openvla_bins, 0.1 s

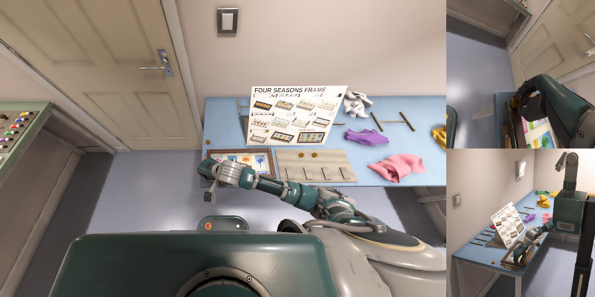R -70 127 683, 0 46 89, -82 -51 27, 8, tips 5 36 123, 24 63 125, 6 56 124, -10 41 60, -22 40 54. Base. Head 0 62. Camera 1495, 0 -47 -88

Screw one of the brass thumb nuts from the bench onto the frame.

128 128 128 128 146 163 20 128 128 128 128 128 128 128 128 128 128 128 129 128 128 128 128 128 128 128 128
